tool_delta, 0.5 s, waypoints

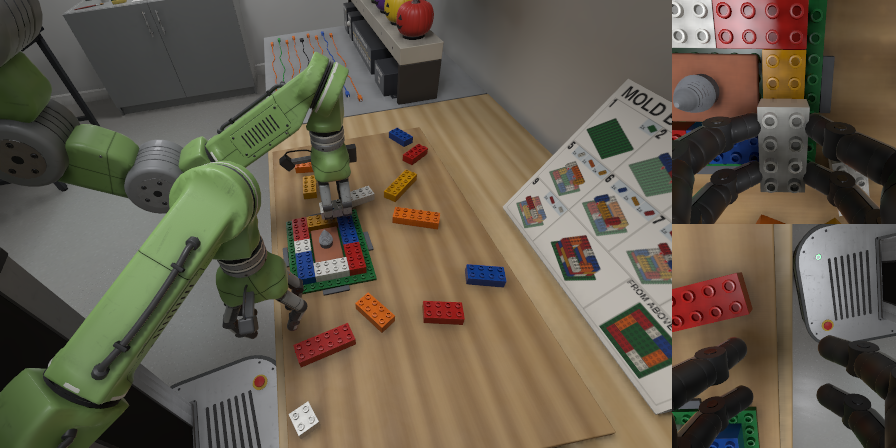R -148 487 274, 0 100 0, -99 0 -17, 46, tips 19 -31 147, 18 30 147, -18 31 147, -18 -30 147. L -45 484 524, -1 100 0, -15 0 99, 25, tips 19 19 145, 18 -21 146, -18 -21 146, -18 20 146. Base. Camera 1356, -7 72 69, 100 9 0

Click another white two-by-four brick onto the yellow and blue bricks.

R500500500500500500505t500498500i500503500m500503500r500498500 L501500520500500500485t500470484i500543474m500543474r500458474 B500500500
